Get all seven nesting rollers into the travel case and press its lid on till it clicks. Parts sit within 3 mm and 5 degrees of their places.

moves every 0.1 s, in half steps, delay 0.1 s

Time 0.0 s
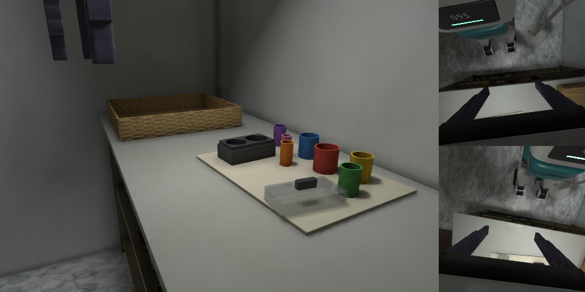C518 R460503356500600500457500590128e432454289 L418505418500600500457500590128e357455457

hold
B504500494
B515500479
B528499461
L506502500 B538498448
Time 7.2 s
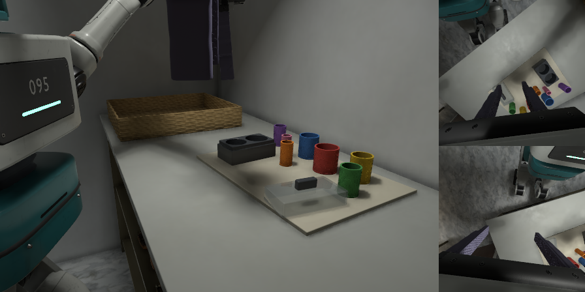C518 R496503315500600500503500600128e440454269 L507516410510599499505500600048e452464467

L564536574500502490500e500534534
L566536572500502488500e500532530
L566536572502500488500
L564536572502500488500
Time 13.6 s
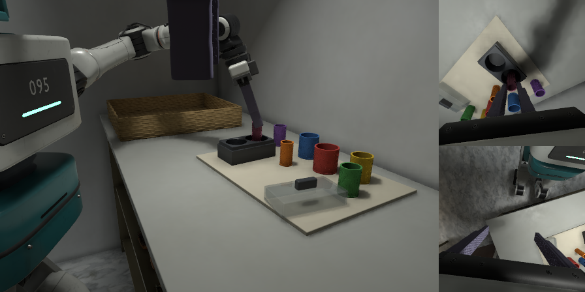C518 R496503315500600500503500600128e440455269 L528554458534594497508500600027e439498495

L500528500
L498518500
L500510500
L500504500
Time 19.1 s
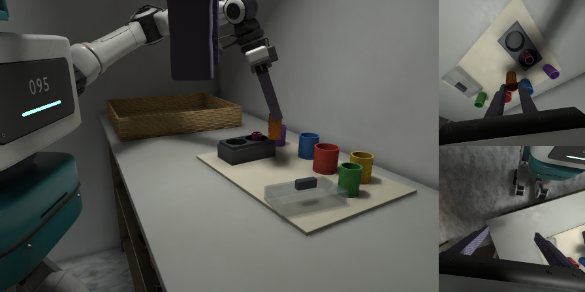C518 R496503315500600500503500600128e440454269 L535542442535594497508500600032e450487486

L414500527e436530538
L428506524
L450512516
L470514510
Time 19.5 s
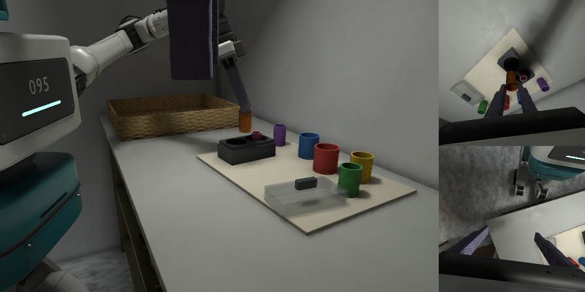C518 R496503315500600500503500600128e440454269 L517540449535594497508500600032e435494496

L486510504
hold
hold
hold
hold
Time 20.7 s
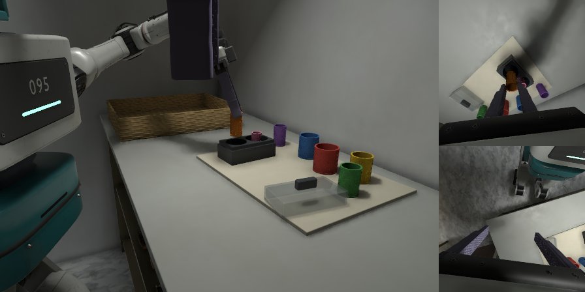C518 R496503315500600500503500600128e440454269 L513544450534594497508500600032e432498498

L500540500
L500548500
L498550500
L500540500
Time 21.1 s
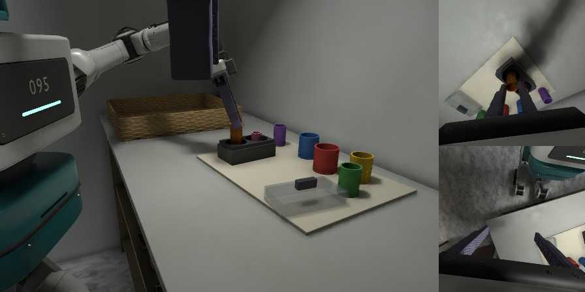C518 R496503315500600500503500600128e440454269 L513554450534594497508500600032e432502499

L500528500
L500516500
L500508500
L500504500
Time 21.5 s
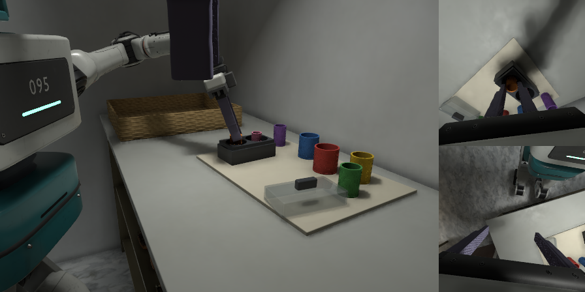C518 R496503315500600500503500600128e440454269 L513559450534594497508500600032e431503499

hold
hold
L500500500500498500516
hold
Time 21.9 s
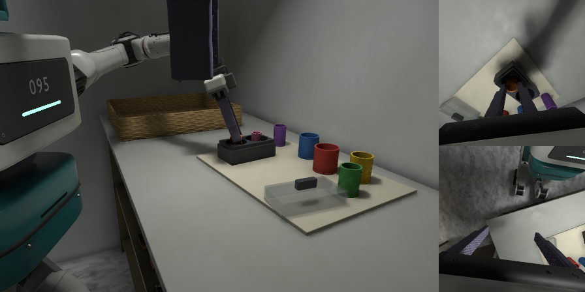C518 R496503315500600500503500600128e440454269 L513559450534594497508500600032e431503499

hold
hold
hold
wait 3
L500480500
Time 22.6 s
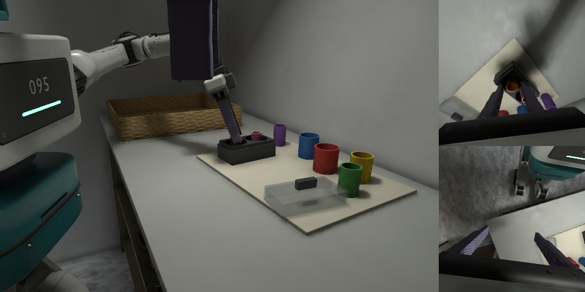C518 R496503315500600500503500600128e440454269 L513559450534594498507500600048e432503499

L506464504
L532462528
L558472552
L576486566
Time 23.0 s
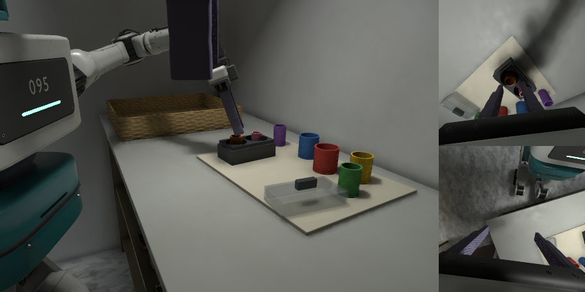C518 R496503315500600500503500600128e440454269 L516554453534594498507500600048e433502498

L582496571
L584500573
L582502573
L576504566
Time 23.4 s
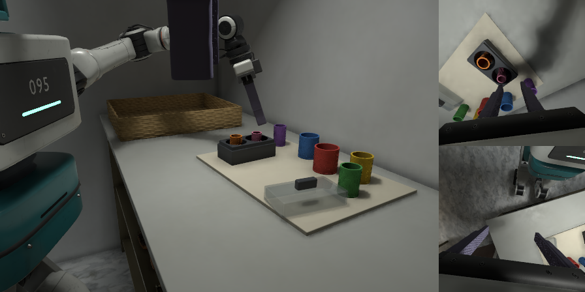C518 R496503315500600500503500600128e440454269 L533552467534594497507501600048e441498495

L564506556502500498500e544488476
L544510540
L526514524
L512512510
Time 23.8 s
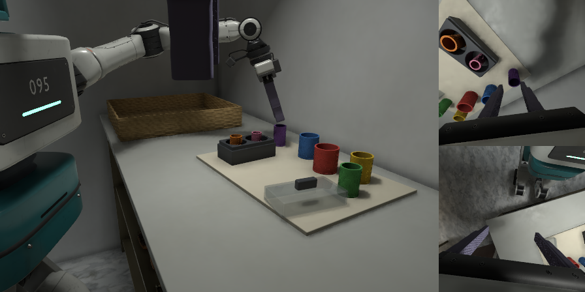C518 R496503315500600500503500600128e440454269 L547553479534594497507501600048e450496490

L504504502
hold
hold
hold
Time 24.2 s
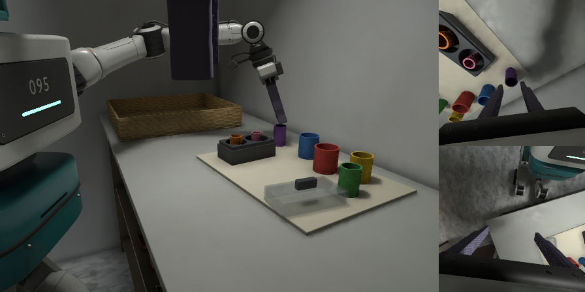C518 R496503315500600500503500600128e440454269 L548554480534594498507500600048e451497489

L500512500
L500524498
L498530498
L500526500
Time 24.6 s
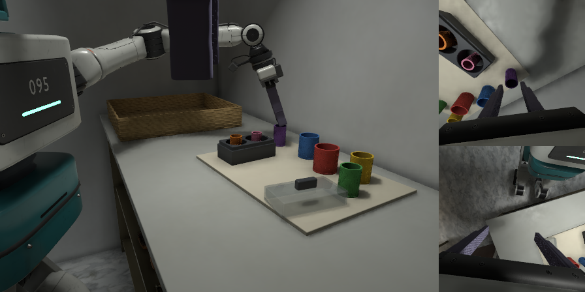C518 R496503315500600500503500600128e440454269 L548558480534594498507500600048e450498490

L500514500
hold
L500500500
hold
L500500500500500500487
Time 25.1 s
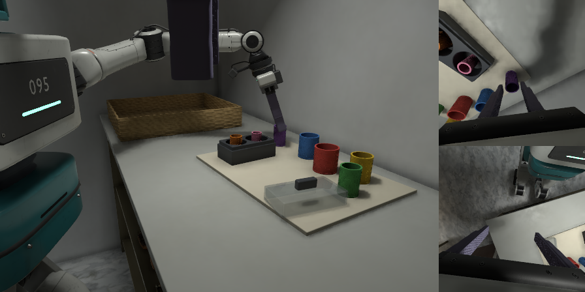C518 R496503315500600500503500600128e440454269 L548561480534594498507500600048e450499490

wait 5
L500500500500500500497
hold
hold
L500486500500500500495
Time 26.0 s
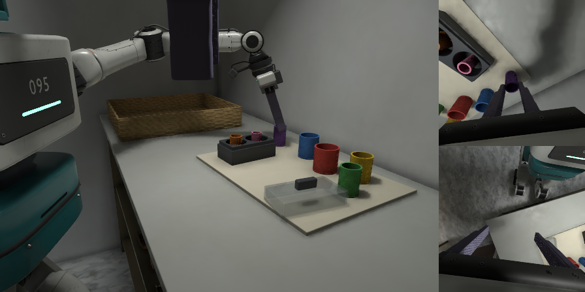C518 R496503315500600500503500600128e440454269 L548561480534594498507500600037e450499490

L498466500
L494442494
L488426486e496470494
L472428468
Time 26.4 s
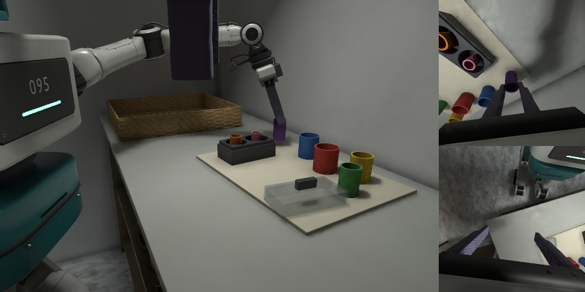C518 R496503315500600500503500600128e440454269 L548554480534594498507500600037e450497490

L456440450
L444464440
L438484436
L444498442
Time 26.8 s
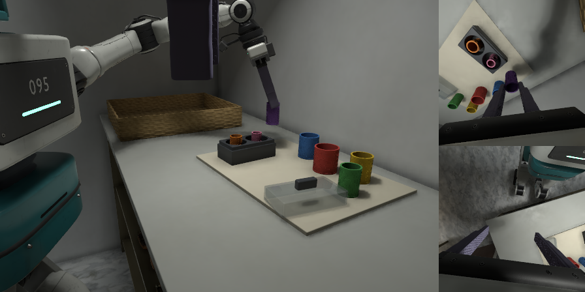C518 R496503315500600500503500600128e440454269 L539541470535594498507499600037e445493492

L454504450
L468510464
L482514480
L492510492
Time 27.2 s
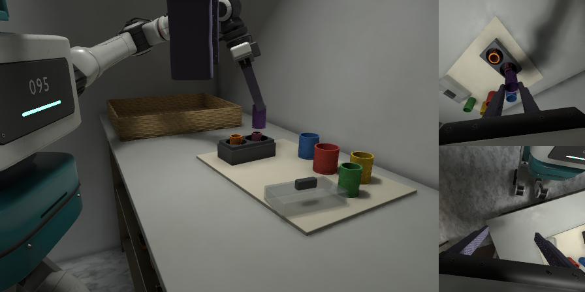C518 R496503315500600500503500600128e440454269 L528542459535594498507499600037e440495494

hold
hold
hold
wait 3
L500504500
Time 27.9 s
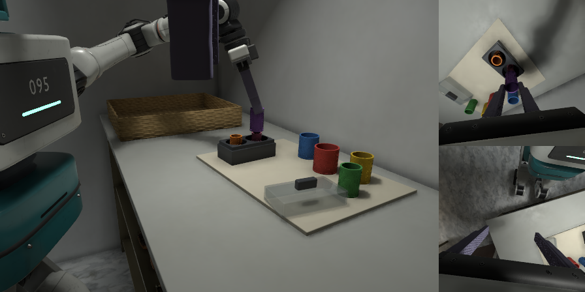C518 R496503315500600500503500600128e440454269 L527542458534594498507500600037e440495494

L502508500
L502514500e498498500
L500520500e496500502
L500530500
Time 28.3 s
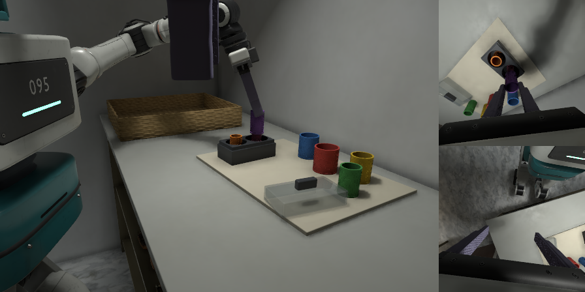C518 R496503315500600500503500600128e440454269 L528545458534594498507500600037e440495494

L498542500
L500548500
L500548500
L500540500
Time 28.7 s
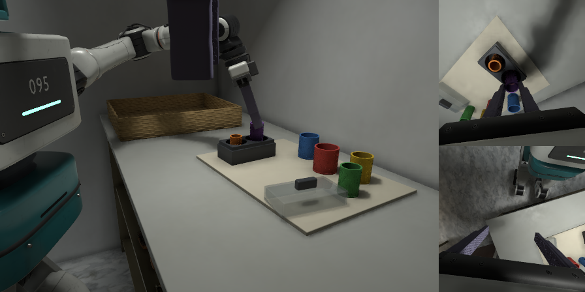C518 R496503315500600500503500600128e440454269 L528554458534594498507500600037e439498496

L500528500
L500516500
L500510500
hold
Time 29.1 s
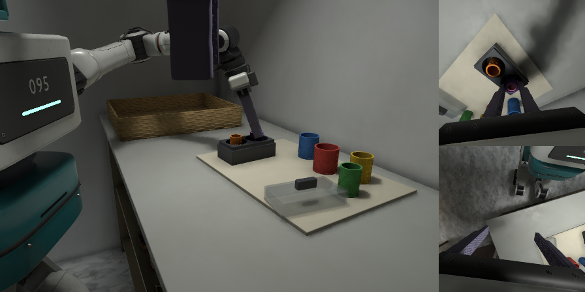C518 R496503315500600500503500600128e440454269 L528559458534594498507500600037e439500496

hold
L500500500500500500516
hold
hold
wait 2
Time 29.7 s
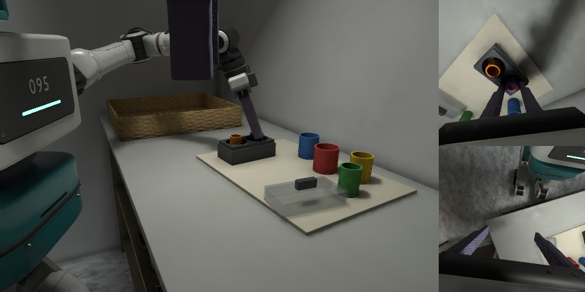C518 R496503315500600500503500600128e440454269 L528560458534594498507500600052e439500496

hold
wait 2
L500484500
L502470496
L518464474e522470484
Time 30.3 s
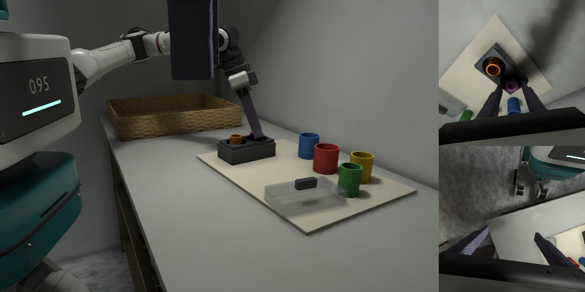C518 R496503315500600500503500600128e440454269 L528557458534594498507500600053e439500496

L534468448
L546480430
L553494420
L557500416
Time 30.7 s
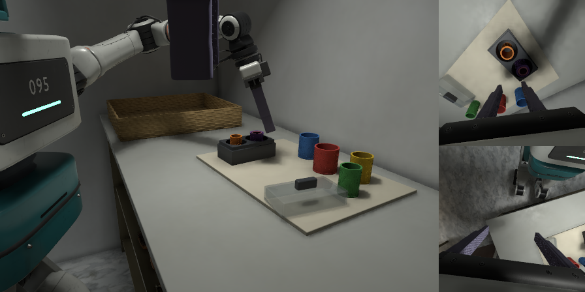C518 R496503315500600500503500600128e440454269 L535552446534594498507500600053e447493490

L557500414e568472438
L557500414e564474434
L555500416e562484432
L555498416e560492428
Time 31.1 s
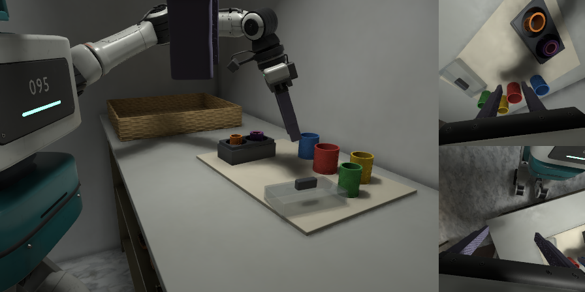C518 R496503315500600500503500600128e440454269 L547552427534594498507500600053e463487476

L557500418e556496424
L557500418e553500420
L555500420e549506418
L546502428e540510424
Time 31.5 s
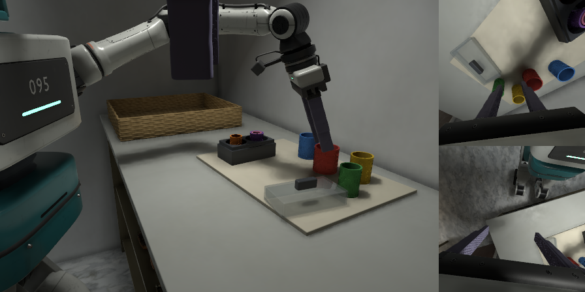C518 R496503315500600500503500600128e440454269 L559552409534594498507500600053e475486459

L538506440e530512436
L526512460e520512458
L516514478e510510478
L506510492
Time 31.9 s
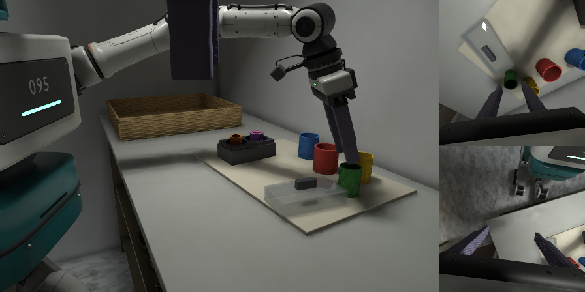C518 R496503315500600500503500600128e440454269 L566554398534594498507500600053e482488444

hold
hold
hold
hold
hold
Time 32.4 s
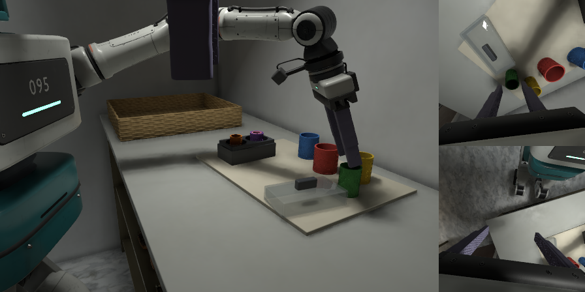C518 R496503315500600500503500600128e440454269 L566555397534594498507500600053e483489443

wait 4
L508500500
L516502500
L512506500
L506510500
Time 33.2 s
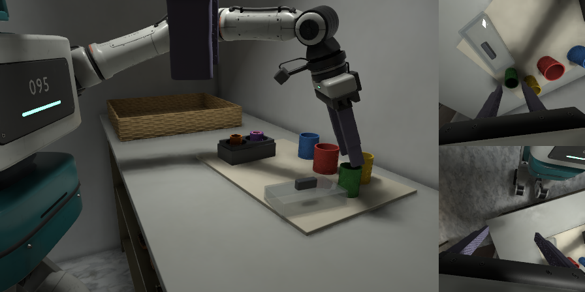C518 R496503315500600500503500600128e440454269 L568555397534594498507500600053e483490442

L502514500
L500522500
L500522500
L500518500
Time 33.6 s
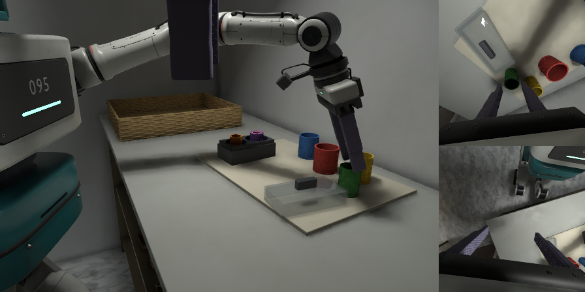C518 R496503315500600500503500600128e440454269 L569558397534594498507500600053e484492442

L500510500
L500504500
hold
hold
L500500500500500500487
